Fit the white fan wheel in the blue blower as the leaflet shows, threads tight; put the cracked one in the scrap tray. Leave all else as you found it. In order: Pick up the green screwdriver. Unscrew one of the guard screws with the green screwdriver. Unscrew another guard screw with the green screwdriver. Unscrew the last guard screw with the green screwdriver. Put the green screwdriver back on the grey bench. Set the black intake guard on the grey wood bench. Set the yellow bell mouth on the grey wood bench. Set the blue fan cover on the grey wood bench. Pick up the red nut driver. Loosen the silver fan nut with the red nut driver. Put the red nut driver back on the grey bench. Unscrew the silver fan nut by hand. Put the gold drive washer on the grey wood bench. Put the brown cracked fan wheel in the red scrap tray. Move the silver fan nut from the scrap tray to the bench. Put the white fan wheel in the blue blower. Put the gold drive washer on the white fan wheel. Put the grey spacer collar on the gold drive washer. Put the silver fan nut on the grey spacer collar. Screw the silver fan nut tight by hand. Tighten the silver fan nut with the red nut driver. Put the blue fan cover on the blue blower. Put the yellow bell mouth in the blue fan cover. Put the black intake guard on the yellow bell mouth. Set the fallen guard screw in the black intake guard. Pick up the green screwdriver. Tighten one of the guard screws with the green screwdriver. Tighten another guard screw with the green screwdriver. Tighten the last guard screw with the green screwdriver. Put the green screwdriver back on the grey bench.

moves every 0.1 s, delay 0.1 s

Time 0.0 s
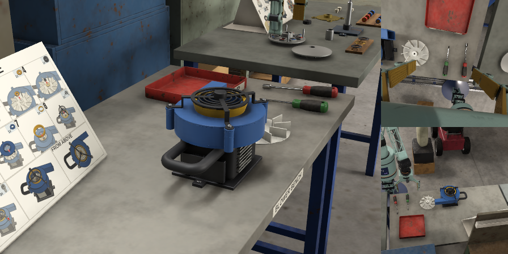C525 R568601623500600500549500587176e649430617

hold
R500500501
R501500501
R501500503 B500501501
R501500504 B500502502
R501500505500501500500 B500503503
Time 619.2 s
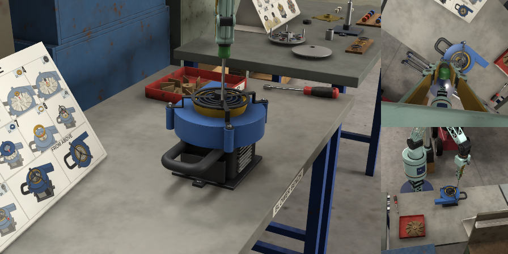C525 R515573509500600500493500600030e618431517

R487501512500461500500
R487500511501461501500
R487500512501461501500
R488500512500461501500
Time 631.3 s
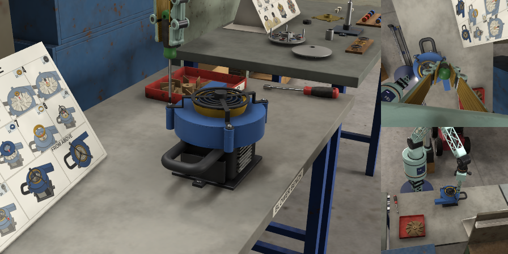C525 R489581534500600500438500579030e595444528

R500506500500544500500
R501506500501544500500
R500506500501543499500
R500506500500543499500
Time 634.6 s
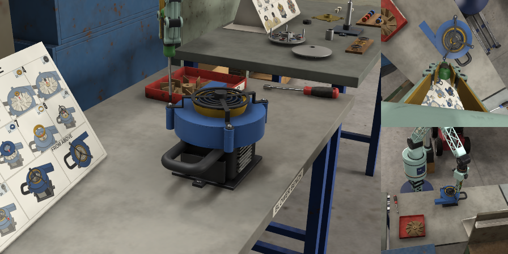C525 R490580534499600499533500406030e596444528

R500500500500458499500
R500499500500458499500
R500500500500458500500
R500500500500458500500
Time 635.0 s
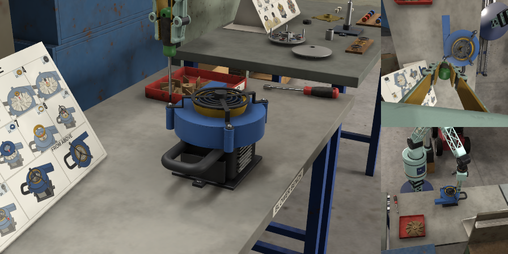C525 R489580534500600499581500442030e596444528

R500500500500458500500
R500500500500458500500
R500500500500458500500
R500500500500459500500
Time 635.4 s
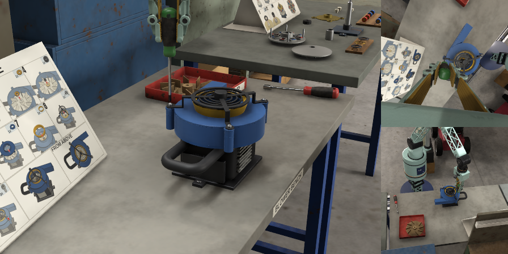C525 R489580534500600499600500499030e595444528

R500499500500458500500
R500500500500458500500
R500500500500458500500
R500500500500458500500
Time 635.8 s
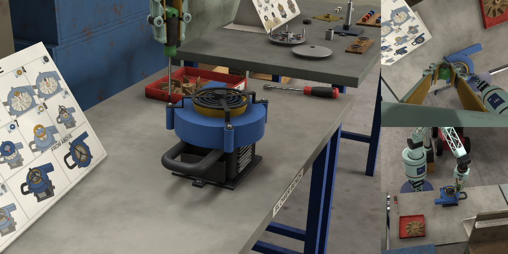C525 R490580534501600500582500557030e595444528

R500500500500458500500
R500500500500458500500
R500500500500458500500
R500500500500458500500
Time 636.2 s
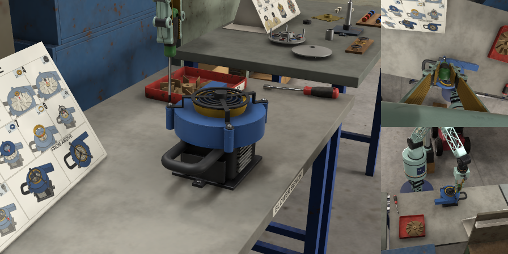C525 R489580534501600500534500594030e595444528

R500499500500458500500
R500500500500458500500
R500500500500458500500
R500500500500458500500
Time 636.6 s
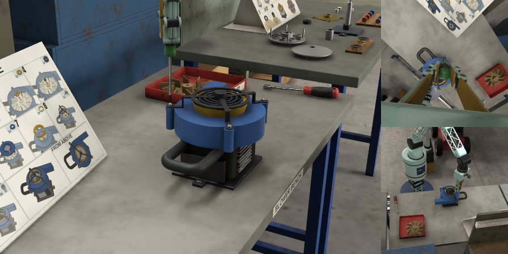C525 R489580534501600500474500596030e595444528

R500499500500458500500
R500500500500458500500
R500500500500458500500
R500500500500458500500
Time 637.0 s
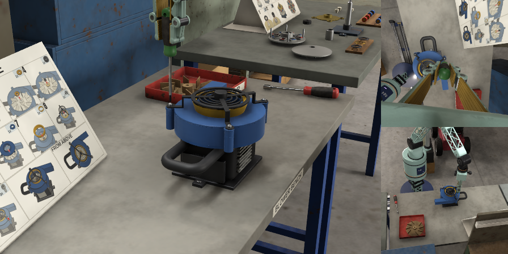C525 R489580534500600500423500564030e595444528

R500499500500458500500
R500501500500458500500
R500504500500458500500
R500508500500458500500
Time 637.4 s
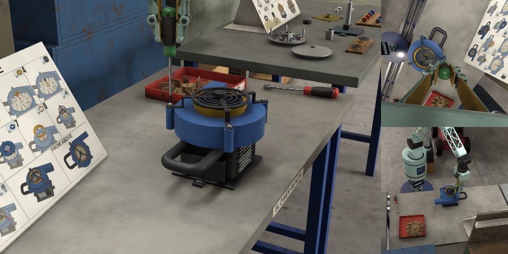C525 R489581534500600501400500507030e595444528

R500508500500471500500
R500506500500502500500
R500506500500530500500
R500506500500542500500
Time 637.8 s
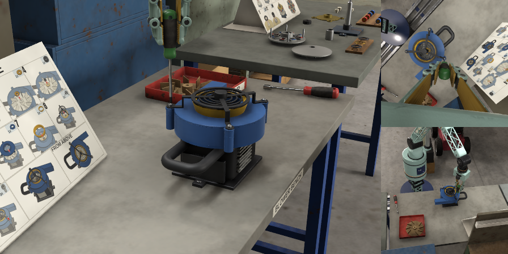C525 R489582534500600501401500486030e595444527

R500506501500543500500
R500506501500543500500
R500506501500543500500
R501506500501544500500
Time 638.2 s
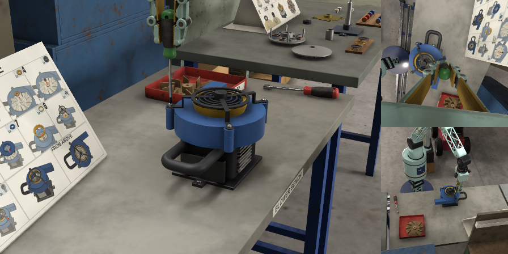C525 R489582534500600500411500546030e595445528

R500506500501543500500
R500506500501543500500
R500506500500543499500
R500506500500544500500
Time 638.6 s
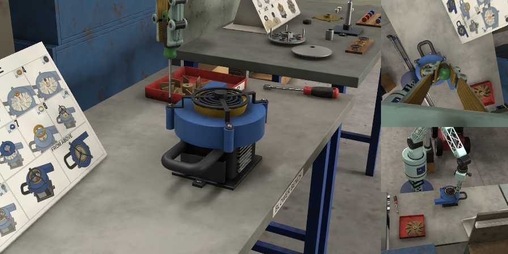C525 R489582534500600500454500589030e595445528

R500506500500544500500
R500506500500543500500
R500506500500543499500
R500506500500543500500
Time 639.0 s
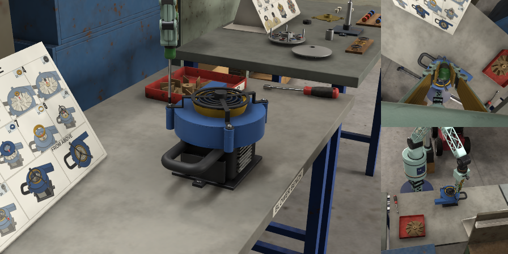C525 R489582534501600500514500599030e595445528

R501506500500543500500
R501506500500544500500
R500506500500544499500
R500506500500543499500
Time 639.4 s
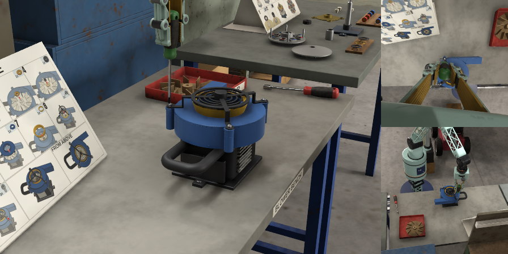C525 R490582534500600500568500573030e595444528

R500507500500543499500
R501507500500543500500
R500507500500543500500
R500507500500543499500
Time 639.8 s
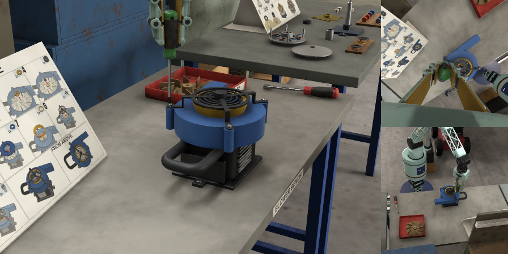C525 R490582534499600500598501521030e595444528

R500507500500544499500
R500507500500544500500
R501507500501543500500
R500507500500543499500
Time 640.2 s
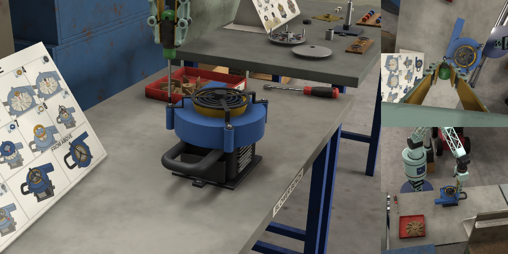C525 R490582534499600500592501460030e595444528

R500507500500543499500
R501507500500544500500
R500507500500544499500
R500507500500543499500
